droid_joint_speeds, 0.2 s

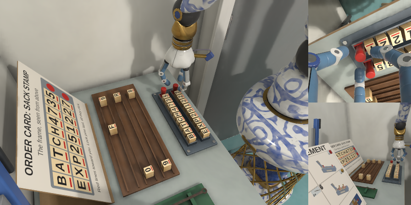R joints 3 25 -47 128 31 37 -105, 317 -245 66, 2 -2 -100, 84 54 0, 39, tips 0 -28 147, 24 14 146, -23 14 146. Torso joints 550. Base. Camera 627 233 568, -29 -62 -73, -91 42 1

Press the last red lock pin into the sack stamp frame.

[-0.45, -0.44, -0.38, -0.06, -0.59, 0.34, 0.43, 0.69, 0.000, 0.000, 0.000, 0.000, 0.000, 0.000, 0.000, 0.000, 0.000, 0.000, 0.000, 0.000, 0.00]
